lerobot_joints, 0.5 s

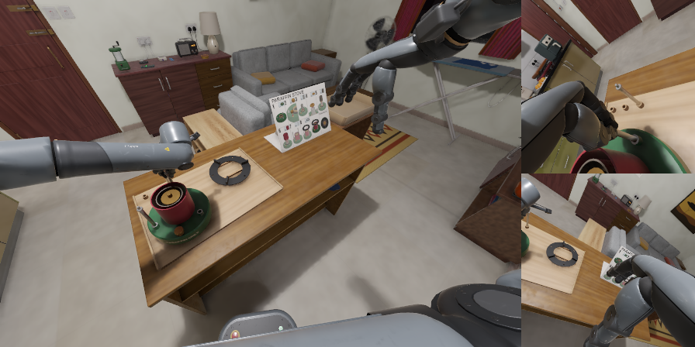R joints 36 91 6 114 -83 90 -157, 439 -244 486, 0 0 -100, 97 25 0, 96, tips 17 -13 122, 29 106 123, 6 107 125, -18 107 121. L joints 87 60 -103 100 65 -86 123, 621 280 176, -9 8 -99, -47 -88 -3, 0, tips 17 -39 123, 24 -48 124, 6 -57 124, -14 -43 56. Torso joints 705. Camera 129 -10 659, 68 -8 -73, -12 -99 0
{"right_j1.pos": 36.3, "right_j2.pos": 91.2, "right_j3.pos": 6.1, "right_j4.pos": 113.9, "right_j5.pos": -82.9, "right_j6.pos": 90.4, "right_j7.pos": -157.3, "right_grip.pos": 100, "right_thumb_x.pos": 16.8, "right_thumb_y.pos": -12.7, "right_thumb_z.pos": 121.9, "right_index_x.pos": 29.1, "right_index_y.pos": 106.0, "right_index_z.pos": 123.5, "right_middle_x.pos": 5.6, "right_middle_y.pos": 107.0, "right_middle_z.pos": 124.6, "right_ring_x.pos": -18.0, "right_ring_y.pos": 106.8, "right_ring_z.pos": 121.1, "left_j1.pos": 87.4, "left_j2.pos": 59.8, "left_j3.pos": -103.2, "left_j4.pos": 99.8, "left_j5.pos": 64.5, "left_j6.pos": -86.5, "left_j7.pos": 123.0, "left_grip.pos": 0, "left_thumb_x.pos": 16.9, "left_thumb_y.pos": -39.0, "left_thumb_z.pos": 122.7, "left_index_x.pos": 23.6, "left_index_y.pos": -47.9, "left_index_z.pos": 123.9, "left_middle_x.pos": 5.6, "left_middle_y.pos": -57.3, "left_middle_z.pos": 124.2, "left_ring_x.pos": -13.6, "left_ring_y.pos": -42.9, "left_ring_z.pos": 56.3, "t1.pos": 704.6}

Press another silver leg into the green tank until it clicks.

{"right_j1.pos": 37.4, "right_j2.pos": 91.3, "right_j3.pos": 4.7, "right_j4.pos": 113.7, "right_j5.pos": -83.0, "right_j6.pos": 90.2, "right_j7.pos": -157.3, "right_grip.pos": 100, "right_thumb_x.pos": 16.8, "right_thumb_y.pos": -12.7, "right_thumb_z.pos": 121.9, "right_index_x.pos": 29.1, "right_index_y.pos": 105.9, "right_index_z.pos": 123.5, "right_middle_x.pos": 5.6, "right_middle_y.pos": 107.0, "right_middle_z.pos": 124.6, "right_ring_x.pos": -18.0, "right_ring_y.pos": 106.8, "right_ring_z.pos": 121.1, "left_j1.pos": 86.2, "left_j2.pos": 58.8, "left_j3.pos": -103.5, "left_j4.pos": 98.6, "left_j5.pos": 63.8, "left_j6.pos": -85.6, "left_j7.pos": 123.3, "left_grip.pos": 0, "left_thumb_x.pos": 21.9, "left_thumb_y.pos": -71.9, "left_thumb_z.pos": 105.7, "left_index_x.pos": 22.5, "left_index_y.pos": -30.8, "left_index_z.pos": 115.9, "left_middle_x.pos": 5.6, "left_middle_y.pos": -36.3, "left_middle_z.pos": 112.2, "left_ring_x.pos": -13.5, "left_ring_y.pos": -43.0, "left_ring_z.pos": 56.4, "t1.pos": 704.5}
